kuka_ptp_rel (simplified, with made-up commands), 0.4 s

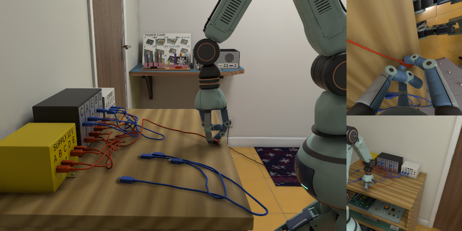R joints 1 9 130 8 35 -140, 310 13 837, -8 8 -99, -68 73 11, 18, tips 0 28 103, 11 1 144, -12 1 144. Torso joints 184. Base. Camera 405 944 1160, 2 -96 -26, -100 -2 -1

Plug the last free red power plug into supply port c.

PTP_REL {A1 -0.14, A2 -0.38, A3 -7.32, A4 0.88, A5 7.15, A6 9.86}
GRIP(3.6)
